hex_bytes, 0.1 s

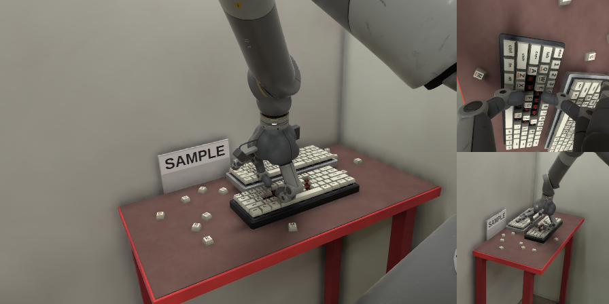R 77 403 725, -1 98 18, -50 -16 85, 27, tips 0 -26 156, 30 125 157, 0 25 160, -30 124 157. Camera 443, -3 38 92, 100 8 0

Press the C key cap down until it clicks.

8017EC8337EE7FC804CFD800800800800800800800800800800800800
